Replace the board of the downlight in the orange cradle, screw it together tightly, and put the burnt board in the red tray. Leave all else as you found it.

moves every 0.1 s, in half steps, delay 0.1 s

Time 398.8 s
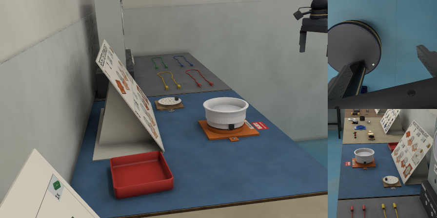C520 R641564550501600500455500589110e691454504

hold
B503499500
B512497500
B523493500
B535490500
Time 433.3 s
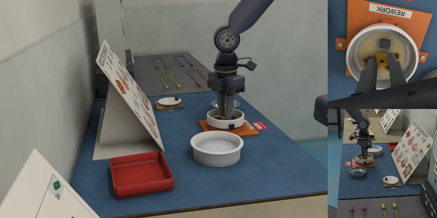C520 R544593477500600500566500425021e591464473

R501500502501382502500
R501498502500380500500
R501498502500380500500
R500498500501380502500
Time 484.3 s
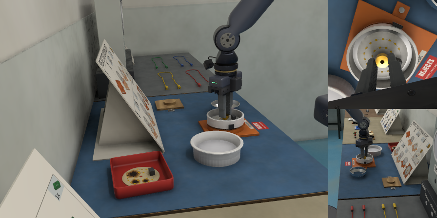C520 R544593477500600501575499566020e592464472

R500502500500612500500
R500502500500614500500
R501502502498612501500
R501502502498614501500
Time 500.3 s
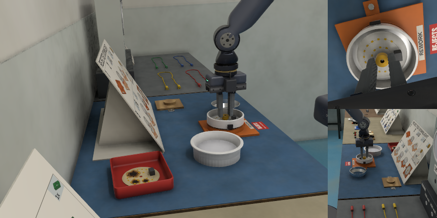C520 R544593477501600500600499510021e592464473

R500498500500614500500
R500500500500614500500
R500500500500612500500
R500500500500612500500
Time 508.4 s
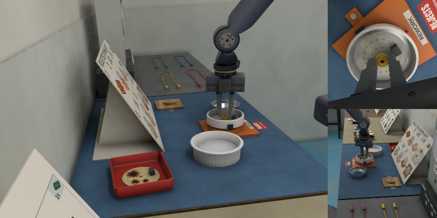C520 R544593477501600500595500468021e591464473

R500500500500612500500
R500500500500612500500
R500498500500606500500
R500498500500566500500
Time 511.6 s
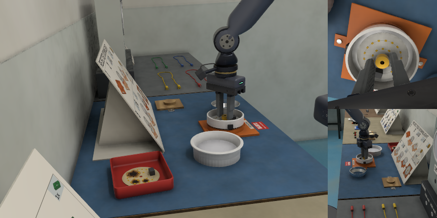C520 R544594477500600500432501573027e591465473

R500498500500500500500
R500500500
hold
hold
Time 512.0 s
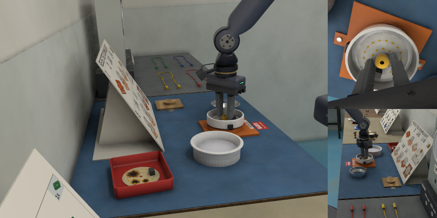C520 R544594477500600500431500572027e591465473

R502498499500500500473
hold
R501500502
R501500502
hold
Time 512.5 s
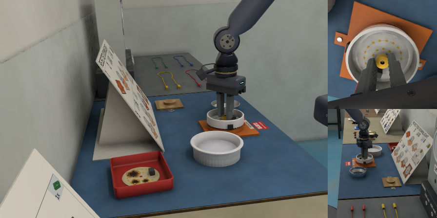C520 R544594477500600500431500572020e591465473

hold
hold
R500500500500550500500
R500500500500600500500
R500500500500618500500
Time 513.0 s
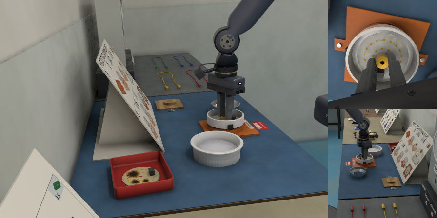C520 R544594477500600500452500588020e591465473

R501500502500618500500
R501500502500620500500
R501500502500612500500
R502500499500570500500
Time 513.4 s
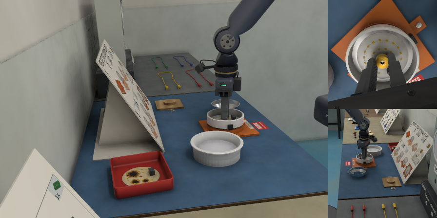C520 R544594477500600500537500593020e591465473

hold
R500500500500504500500
hold
hold
R500500500500500500510
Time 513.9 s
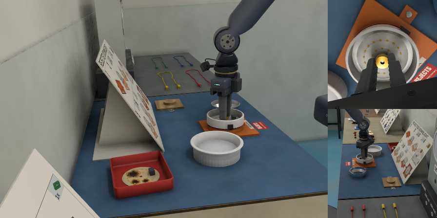C520 R544594477500600500555500583020e591465473

R500500500500500500507
hold
R503498500
R503498500500494500500
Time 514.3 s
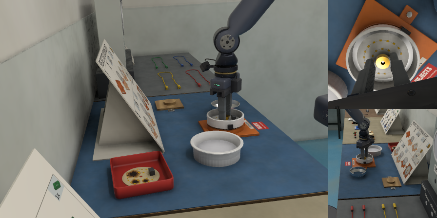C520 R544594477500600500555500583027e591465473

R501498502500462500500
R500500500500428500500
R500500500500412500500
R502500499500410500500
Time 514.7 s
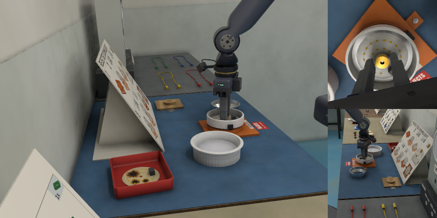C520 R544594477500600500531500595027e591465473

R503498500500410500500
R501498502500410500500
R501500502500410500500
R500500500500416500500
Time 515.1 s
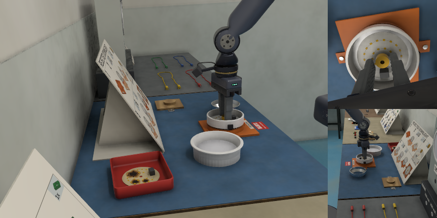C520 R544594477500600500464500593027e591465473

R500500500500448500500
R500498500500482500500
hold
hold
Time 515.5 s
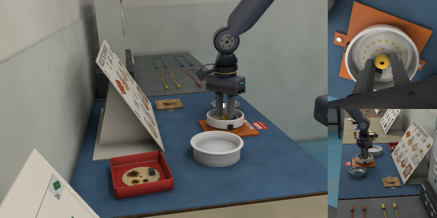C520 R544594477500600500430500572027e591465473

R503500500500502500473
hold
hold
hold
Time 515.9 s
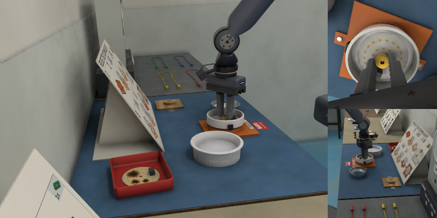C520 R544594477501600500431500572021e591465473

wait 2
R500500500500550500500
R500500500500600500500
R500500500500618500500
R500500500500618500500
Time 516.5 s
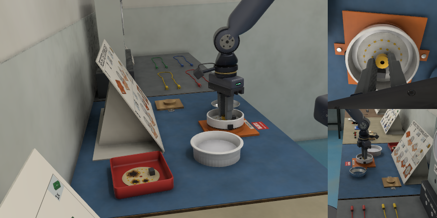C520 R544594477501600500461500592021e591465473

R500500500500620500500
R503500500500614500500
R503500500500570500500
R500500500500528500500
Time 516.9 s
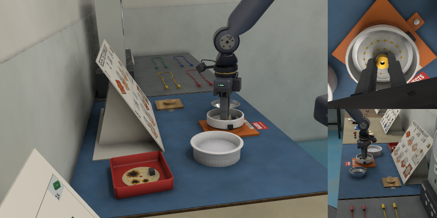C520 R544594477500600500544500590021e591465473

hold
hold
R500498500498500501510
hold
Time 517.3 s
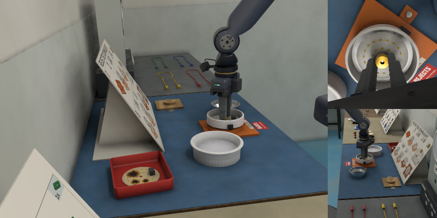C520 R544594477501600500555499584021e591465473

hold
hold
R501496502
R502480506
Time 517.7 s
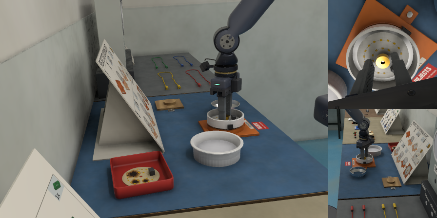C520 R544594477500600500555500584031e591465473

R505462516
R512466547
R518480580
R521492603
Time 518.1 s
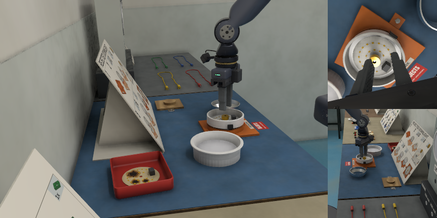C520 R545588484500600500555500584031e595462475

R523496612
R522502608
R520506599
R515518577503500500500
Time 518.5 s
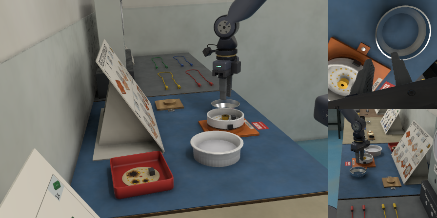C520 R550588507500600499555501584031e598462486

R510526551
R506518523
R502506506
hold
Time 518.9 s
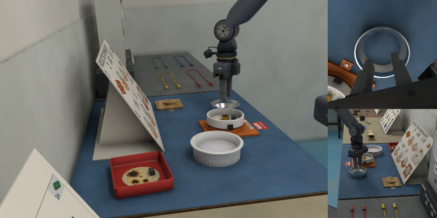C520 R551592516500600500555500584031e597465493

hold
hold
R500516500500500500535
R500532500
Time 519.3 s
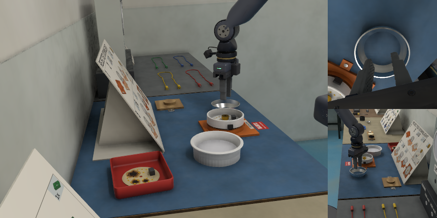C520 R551592516500600500555500584031e596465493

R500536500
R502528499
R502514499
hold
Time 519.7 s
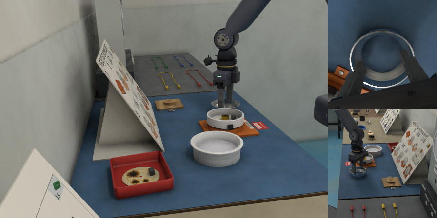C520 R551599516500600500555500584064e592468495

hold
R502500499500500500511
hold
hold
R500498500
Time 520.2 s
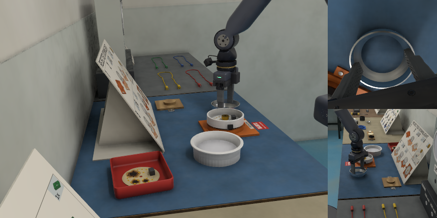C520 R551599516500600500555500584074e592469495

hold
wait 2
R502482499500486500500
R500462497500468500500
R498442488500446500500
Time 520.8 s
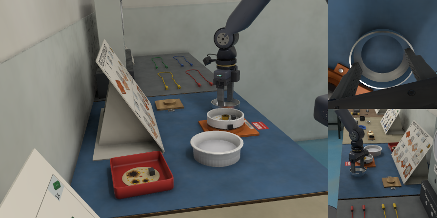C520 R551597516500600500548500588074e593468495

R496432473500428500500
R491442441500420500500
R485460410500418500500
R479482394500418500500
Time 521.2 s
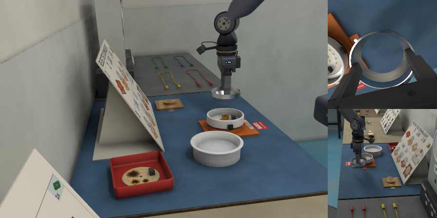C520 R550584507500600500497500600074e600461488

R480494391500418500500
R482500400500420500500
R484504413500422500500
R487512436498428501500
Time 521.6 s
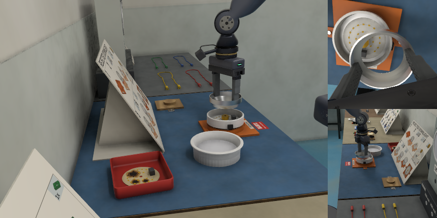C520 R545583485500600501440499580074e600459477

R492518458497440500500
R497512480499464498500
hold
hold
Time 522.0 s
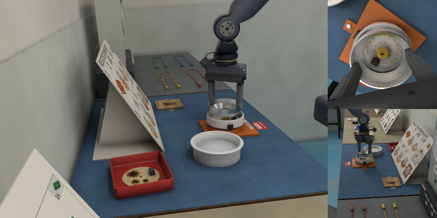C520 R544586477501600500415500553074e597461472

hold
hold
R503516500
R503530500
R500532500
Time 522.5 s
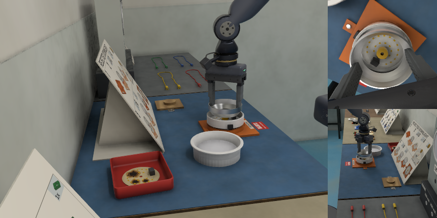C520 R544587477501600500415500553074e596461472

R500522500
R500512500
hold
hold
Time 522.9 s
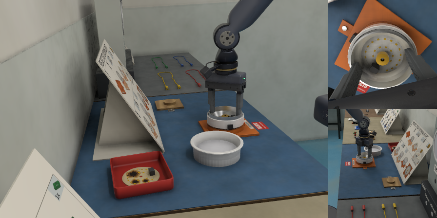C520 R544592477501600500415500553074e592463473

R501500502500500500490
R501500502500500500490
R500500500500500500490
R500500500
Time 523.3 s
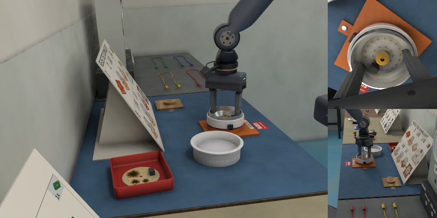C520 R544592477501600500415500553064e592464473

R499488496500496500500
R498470488500492500500
R491464466500484500500
R479476432500474500500
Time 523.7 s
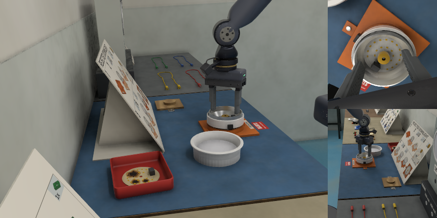C520 R543588475500600500413500550064e594462472

R470490404500466500500
R467498388500464500500
R466500387498466501500
R468500395498466501500
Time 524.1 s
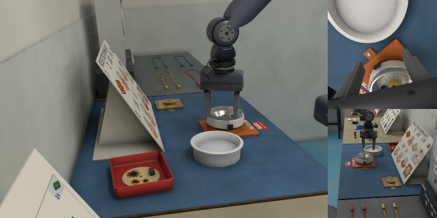C520 R537586454500600501404500527064e593463462

R473506412498466501500
R479514432497464500500
R488516459499472498500
hold
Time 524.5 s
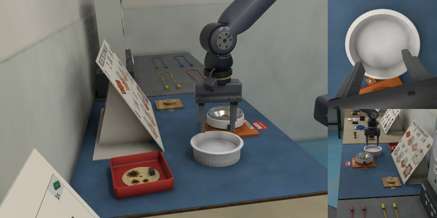C520 R531588436501600500400501501064e589468453

R500500497
R501498502498500501500
hold
hold
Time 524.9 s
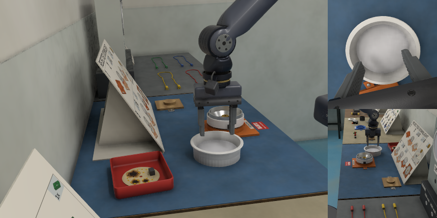C520 R531589435500600500400500498064e588469451

hold
hold
R502498503
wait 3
R498514501500500500516
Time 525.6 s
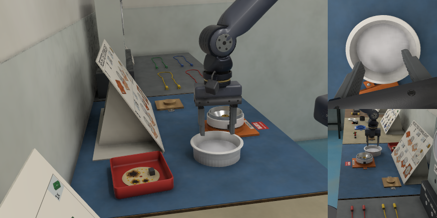C520 R531589435500600500400500498064e588469452

R498530501
R500534503
R501530502
R501524502
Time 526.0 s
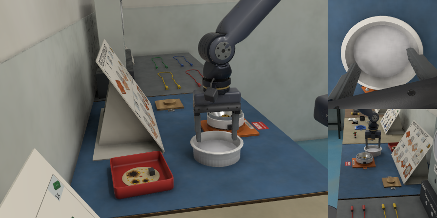C520 R531594435501600500400501498080e585471451

R503518500
R501510502
hold
hold
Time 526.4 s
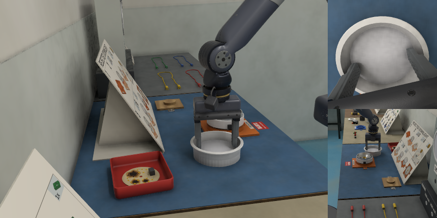C520 R531598435501600500400501498080e583474450

hold
R503498500500500500510
hold
hold
hold
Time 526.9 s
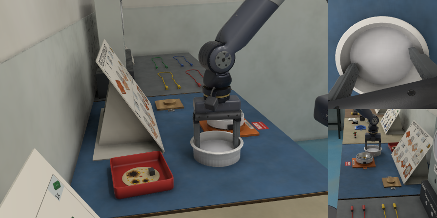C520 R531598435501600500400501498087e583474450

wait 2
R501480502500488500500
R502456503500474500500
R504432512498458501500
R508420527498444501500
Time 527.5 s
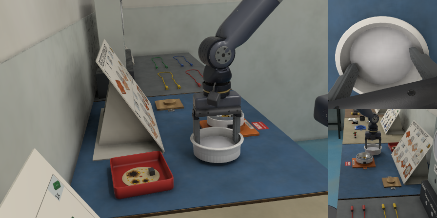C520 R531594435501600500401501489088e585471451

R519430559501438502500
R531450590501436502500
R536476609500438500500
R536492617500436500500
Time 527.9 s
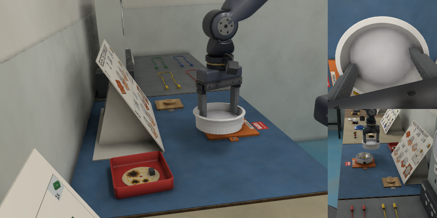C520 R535580447500600500415500447088e595462459

R537502611502436499500
R533504596502438499500
R524510573503444500500
R516516549501452502500
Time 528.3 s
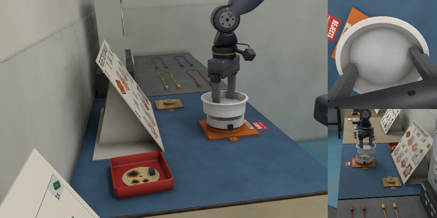C520 R542579470500600499448500414088e600459469

R507512522500470500500
hold
R500500500
hold
